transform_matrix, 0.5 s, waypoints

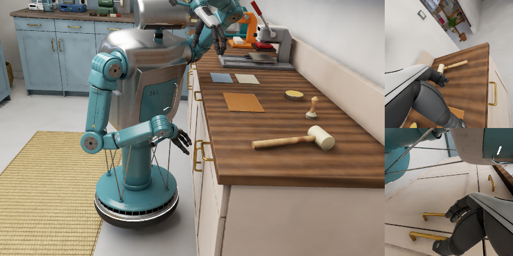R 356 7 243, 44 44 -78, -65 75 5, 53, tips 15 13 124, 21 81 126, 4 81 125. L 470 -49 718, 0 0 -100, -100 0 0, 96, tips 15 12 123, 21 -106 124, 4 -106 125. Camera 1200 -938 965, -59 68 -44, 73 68 6
right matrix: -0.616 -0.654 0.439 0.356 -0.489 0.754 0.437 0.007 -0.618 0.054 -0.785 0.243; gripper: 0.053; thumb: 0.015 0.013 0.124; index: 0.021 0.081 0.126; middle: 0.004 0.081 0.125
left matrix: 0.001 -1.000 0.000 0.470 -1.000 -0.001 0.000 -0.049 0.000 0.000 -1.000 0.718; gripper: 0.096; thumb: 0.015 0.012 0.123; index: 0.021 -0.106 0.124; middle: 0.004 -0.106 0.125

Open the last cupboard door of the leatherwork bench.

right matrix: -0.611 -0.654 0.446 0.369 -0.499 0.756 0.425 0.019 -0.615 0.036 -0.788 0.221; gripper: 0.044; thumb: 0.015 0.017 0.124; index: 0.021 0.076 0.126; middle: 0.004 0.076 0.125
